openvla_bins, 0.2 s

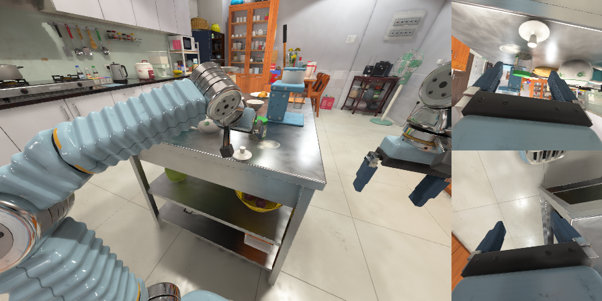R 367 92 343, 0 85 52, -92 -21 34, 94. L 56 -62 466, 33 17 93, -90 -23 37, 94. Camera 297, 0 -85 -52

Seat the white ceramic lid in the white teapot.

128 128 128 128 128 128 255 120 148 122 134 123 120 255
